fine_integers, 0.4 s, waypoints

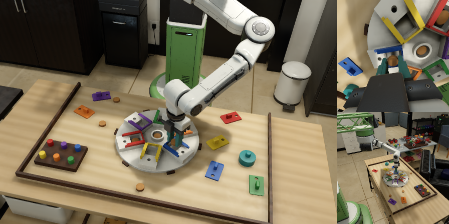R 689 93 77, 0 0 -100, -50 -87 0, 29. Base. Camera 1524 223 986, -73 -14 -67, -21 98 3
68886,9295,7734,30314,-8130,-4,2867,0,0,0

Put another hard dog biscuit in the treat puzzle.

68863,9328,5826,30399,-8155,4,3867,9,-6,0
